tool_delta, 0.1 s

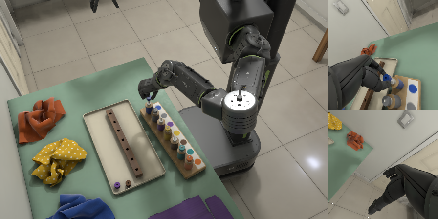R -247 817 1170, 0 100 0, -96 0 -29, 81, tips 13 -10 103, 18 89 104, 3 90 105, -11 90 102, -24 88 86. L -60 944 788, 0 100 0, 97 0 -23, 8, tips 13 -24 104, 13 -51 105, 6 -38 52, -9 -35 47, -18 -35 43. Base. Camera 1065, 0 79 61, 100 0 0

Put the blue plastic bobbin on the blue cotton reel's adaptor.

R500500500500500500500 L499499506500500500492t501486496i503513495m500500500r500500500l500500500 B500500500
